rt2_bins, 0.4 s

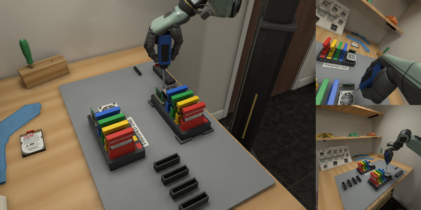R 233 331 212, 0 3 -100, 96 29 1, 35, tips 15 28 148, 31 80 150, 9 83 150, -14 52 68. Base. Camera 13 1063 649, 24 -72 -65, -95 -31 0

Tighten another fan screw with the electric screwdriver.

0 128 128 135 129 128 164 210 128 128 128 128 128 128 128 128 128 128 128 128 128 128 128
